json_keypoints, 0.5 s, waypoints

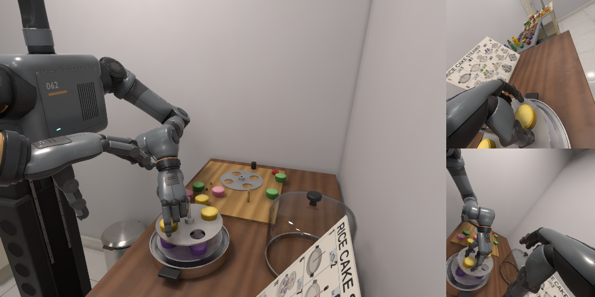R 435 -290 332, 25 44 -86, 44 75 50, 96, tips 17 -13 122, 29 106 123, 6 107 125, -18 107 121. L 435 -86 113, 1 0 -100, -57 82 -1, 39, tips 17 -8 123, 27 -84 125, 6 -44 74, -13 -40 66. Base. Camera 705 -627 544, -22 91 -35, 97 24 1
{"right": {"points": [405.1, -342.3, 435.5, 410.0, -333.0, 302.6, 460.6, -246.6, 361.2], "thumb": [16.8, -12.7, 121.9], "index": [29.1, 106.0, 123.5], "middle": [5.6, 107.0, 124.6], "ring": [-18.0, 106.8, 121.1]}, "left": {"points": [433.8, -85.3, 232.7, 418.0, -61.6, 112.4, 451.8, -110.0, 112.9], "thumb": [16.6, -8.4, 123.4], "index": [27.0, -84.2, 124.6], "middle": [5.6, -43.7, 74.4], "ring": [-13.1, -40.0, 66.0]}, "base": [0.0, 0.0, 0.000]}

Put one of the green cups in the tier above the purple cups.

{"right": {"points": [404.8, -343.1, 436.4, 409.7, -333.9, 303.5, 460.2, -247.4, 362.0]}, "left": {"points": [441.2, -72.3, 272.7, 425.1, -49.7, 152.2, 459.4, -97.7, 153.1], "thumb": [16.5, -7.7, 123.4], "index": [27.1, -85.0, 125.4], "middle": [5.6, -43.7, 73.8], "ring": [-13.2, -40.4, 66.3]}, "base": [0.1, 0.0, 0.000]}
